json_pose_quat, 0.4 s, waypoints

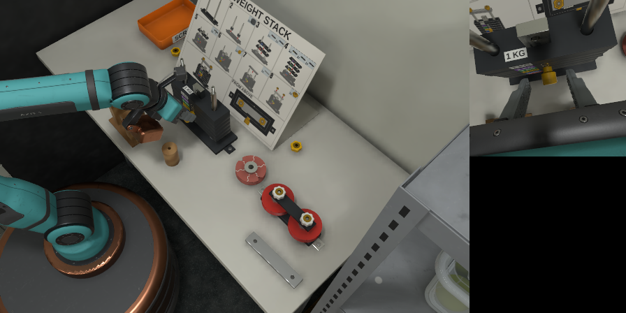R 362 -266 114, 50 -21 -84, -38 -92 0, 54. Camera -195 -677 1001, 47 22 -85, 43 -91 0
{"arm": {"position": [0.362, -0.266, 0.114], "rotation": [0.056, 0.941, -0.187, 0.275], "gripper": 0.054}}

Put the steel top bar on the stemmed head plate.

{"arm": {"position": [0.330, -0.314, 0.157], "rotation": [0.079, 0.975, -0.027, 0.205]}}
